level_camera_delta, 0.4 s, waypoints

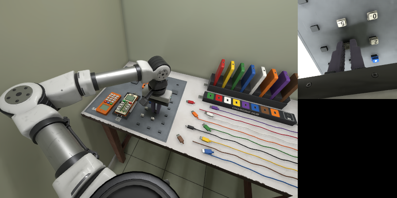R 32 490 383, 0 100 0, -92 0 38, 12. Base. Camera 513, 0 74 68, 100 0 0

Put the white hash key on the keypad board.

R495485500500500500497 B500500500
